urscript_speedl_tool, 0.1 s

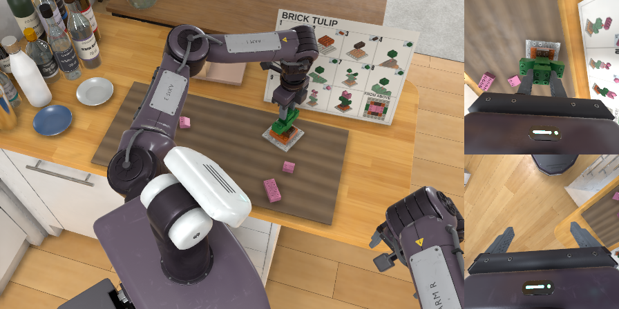R 323 853 287, 0 100 0, -56 0 83, 110. L 164 1043 820, -1 100 0, 65 1 76, 30. Base. Camera 1176, 0 84 54, 100 0 0

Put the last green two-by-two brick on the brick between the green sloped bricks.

speedl(in_tool([0.000, 0.000, 0.000, 0.00, 0.00, 0.00]), a=5) # right
rq_move(0) # right
speedl(in_tool([-0.002, -0.001, 0.020, 0.00, 0.00, 0.00]), a=5) # left
rq_move(209) # left
set_base([0.000, 0.000, 0.00])
